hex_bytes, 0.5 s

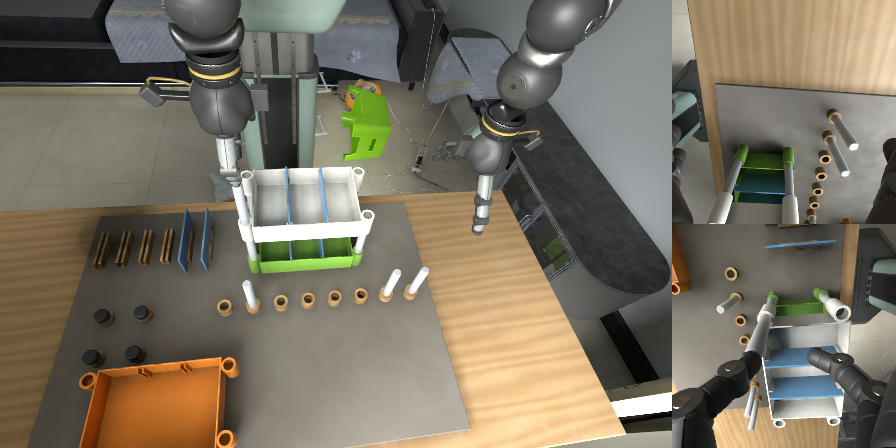R -121 390 371, -1 100 -1, -12 1 99, 37, tips 0 -28 145, 23 97 134, 0 27 147, -23 101 130. L 280 474 417, 0 100 0, 12 0 -99, 126, tips 0 89 136, 23 -88 138, 0 -88 138, -23 -88 138. Base. Camera 1458, 7 82 56, 100 -9 0

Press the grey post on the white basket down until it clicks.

8037FD835800800800B0D8007F480480081D7E7800800800800800800800800800800800800000800800800800800800800800800800800800800800800
